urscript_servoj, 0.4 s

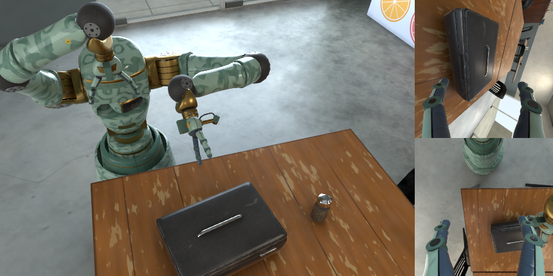R joints 151 15 -85 75 133 -115 -19, 357 -13 1036, 0 0 -100, 0 100 0, 83, tips 0 -50 96, 0 49 97. L joints 126 55 -87 128 -123 84 79, 485 149 910, 84 4 -54, 54 7 84, 83, tips 0 50 96, 0 -49 96. Torso joints 128. Camera 979 -5 1509, -66 22 -72, 32 95 0
servoj([2.6434, 0.2690, -1.4865, 1.3074, 2.3134, -2.0124, -0.3252]) # right
rq_move(0) # right
set_thumb([0.000, -0.050, 0.096]) # right
set_index([0.000, 0.049, 0.097]) # right
servoj([2.2055, 0.9524, -1.5155, 2.2277, -2.1431, 1.4747, 1.3725]) # left
rq_move(0) # left
set_thumb([0.000, 0.050, 0.096]) # left
set_index([0.000, -0.049, 0.096]) # left
set_torso([0.128])

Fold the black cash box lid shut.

halt
